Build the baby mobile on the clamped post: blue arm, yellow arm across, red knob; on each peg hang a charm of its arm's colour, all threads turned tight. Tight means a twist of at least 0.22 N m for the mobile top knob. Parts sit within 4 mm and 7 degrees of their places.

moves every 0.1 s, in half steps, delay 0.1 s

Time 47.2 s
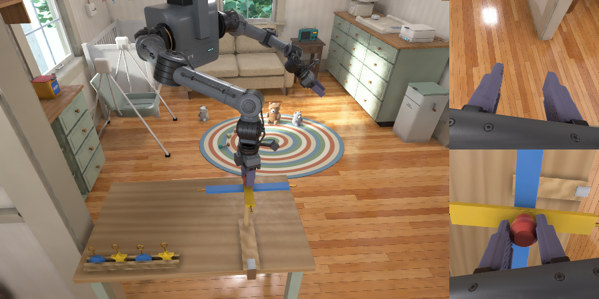C536 R518674440499600500520500402033e457582475 L629664596574563477470500405052e567618693

R500500500499602499500
R500500500499602501500e503496500
R500500500499602501500e504492501
R501500501497602500500 Le500496500
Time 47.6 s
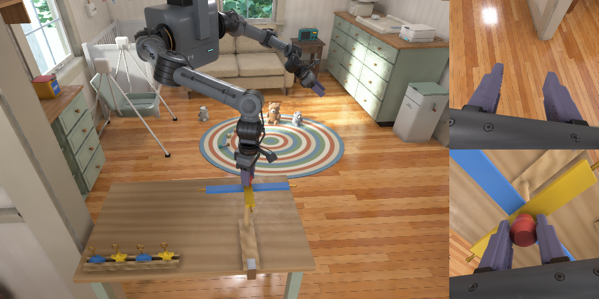C536 R518674440499600500445500416033e458582475 L629664596574563477470500405052e567619693

R501500501497602500500e499498499
R501500501500602500500
R500500503500602500500e499500501
R501498501500602500500e501494501
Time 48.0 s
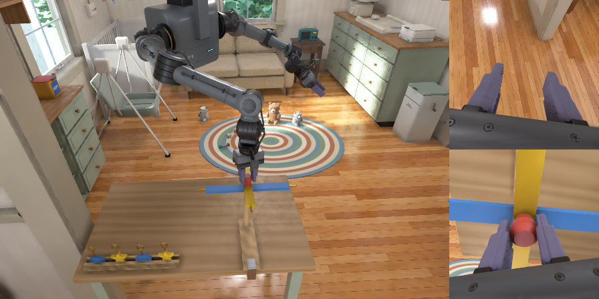C536 R518674440500600500402500479033e457583475 L629664596574563477470500405052e567619693

R501498501500602500500
R501498501500602500500e500500500
R501498501500602500500
R501498501500602500500e500500500
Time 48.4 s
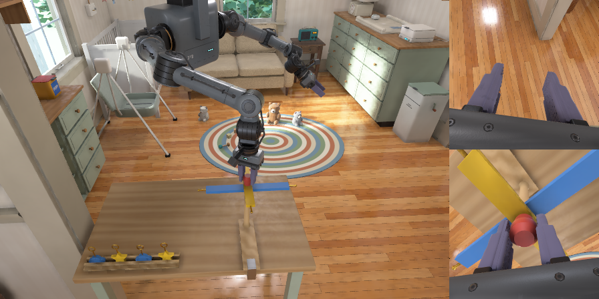C536 R518674440500600500411500545033e457582475 L629664596574563477470500405052e567618693

R501498501500602500500e501494501
R501498501500602500500e500498503
R501498501499602501500e504498501
R501498501499602501500e504498501
